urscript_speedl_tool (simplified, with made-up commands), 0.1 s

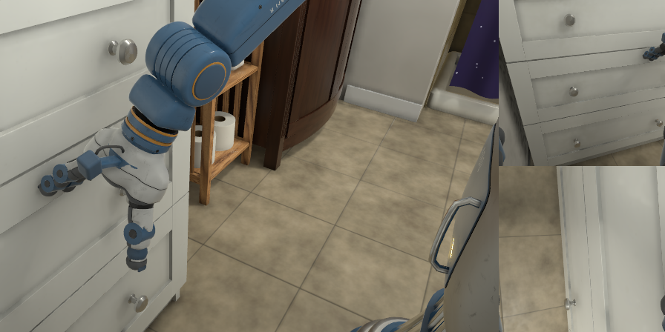R -149 368 419, -46 86 -20, -79 -29 54, 115, tips 0 -72 116, 15 71 117, -15 71 116. L -32 240 -48, -73 7 68, 68 -3 73, 115, tips 0 72 116, 15 -71 117, -15 -71 117. Camera 536, 5 55 83, 100 -10 0

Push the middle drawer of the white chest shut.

right: speedl(in_tool([0.002, -0.060, -0.024, 0.11, -0.01, 0.02]), a=5)
right: rq_move(0)
right: set_thumb([0.000, 0.000, 0.000])
right: set_index([0.000, 0.000, 0.000])
right: set_middle([0.000, 0.000, 0.000])
left: speedl(in_tool([0.000, 0.000, 0.000, 0.00, 0.00, 0.00]), a=5)
left: rq_move(0)
left: set_thumb([0.000, 0.000, 0.000])
left: set_index([0.000, 0.000, 0.000])
left: set_middle([0.000, 0.000, 0.000])
